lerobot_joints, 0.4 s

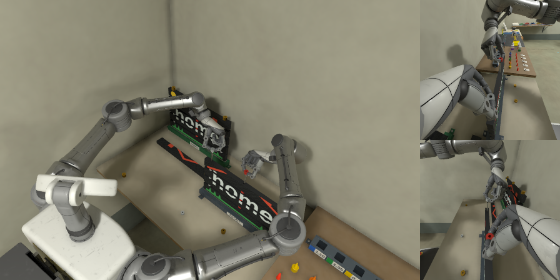R joints 84 61 -65 75 136 -78 -20, 665 -210 324, -44 23 -87, 46 89 0, 5, tips 17 35 122, 18 66 123, 7 47 74, -11 45 65. L joints 97 35 -77 60 140 -69 -18, 693 -24 324, -47 -19 -86, -38 92 0, 6, tips 17 -34 122, 18 -65 124, 7 -47 73, -11 -44 65. Torso joints 701. Base. Camera -131 -519 1270, 62 39 -68, 56 -83 4
{"right_j1.pos": 83.6, "right_j2.pos": 60.6, "right_j3.pos": -64.8, "right_j4.pos": 75.2, "right_j5.pos": 136.1, "right_j6.pos": -78.2, "right_j7.pos": -20.5, "right_grip.pos": 5, "right_thumb_x.pos": 17.2, "right_thumb_y.pos": 35.5, "right_thumb_z.pos": 121.9, "right_index_x.pos": 18.4, "right_index_y.pos": 65.7, "right_index_z.pos": 123.5, "right_middle_x.pos": 7.2, "right_middle_y.pos": 47.1, "right_middle_z.pos": 73.6, "right_ring_x.pos": -10.8, "right_ring_y.pos": 44.5, "right_ring_z.pos": 64.9, "left_j1.pos": 96.7, "left_j2.pos": 35.0, "left_j3.pos": -76.7, "left_j4.pos": 60.4, "left_j5.pos": 140.2, "left_j6.pos": -69.4, "left_j7.pos": -17.9, "left_grip.pos": 5, "left_thumb_x.pos": 17.0, "left_thumb_y.pos": -34.3, "left_thumb_z.pos": 121.9, "left_index_x.pos": 18.4, "left_index_y.pos": -65.2, "left_index_z.pos": 123.9, "left_middle_x.pos": 7.0, "left_middle_y.pos": -47.1, "left_middle_z.pos": 73.2, "left_ring_x.pos": -10.9, "left_ring_y.pos": -44.4, "left_ring_z.pos": 65.0, "t1.pos": 700.7, "forward.pos": 0.0, "left.pos": 0.0, "turn_left.pos": 0.0}

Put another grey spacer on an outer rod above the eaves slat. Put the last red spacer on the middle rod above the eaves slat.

{"right_j1.pos": 82.8, "right_j2.pos": 60.5, "right_j3.pos": -64.8, "right_j4.pos": 75.6, "right_j5.pos": 135.8, "right_j6.pos": -77.6, "right_j7.pos": -20.8, "right_grip.pos": 0, "right_thumb_x.pos": 16.3, "right_thumb_y.pos": 38.8, "right_thumb_z.pos": 120.8, "right_index_x.pos": 18.6, "right_index_y.pos": 62.7, "right_index_z.pos": 122.3, "right_middle_x.pos": 7.1, "right_middle_y.pos": 47.2, "right_middle_z.pos": 73.8, "right_ring_x.pos": -10.9, "right_ring_y.pos": 44.5, "right_ring_z.pos": 64.6, "left_j1.pos": 95.9, "left_j2.pos": 35.1, "left_j3.pos": -76.7, "left_j4.pos": 61.1, "left_j5.pos": 139.8, "left_j6.pos": -68.6, "left_j7.pos": -18.0, "left_grip.pos": 0, "left_thumb_x.pos": 16.7, "left_thumb_y.pos": -37.5, "left_thumb_z.pos": 121.1, "left_index_x.pos": 18.7, "left_index_y.pos": -62.1, "left_index_z.pos": 122.7, "left_middle_x.pos": 6.9, "left_middle_y.pos": -47.2, "left_middle_z.pos": 72.7, "left_ring_x.pos": -10.9, "left_ring_y.pos": -44.9, "left_ring_z.pos": 64.6, "t1.pos": 700.7, "forward.pos": 0.0, "left.pos": 0.1, "turn_left.pos": 0.0}
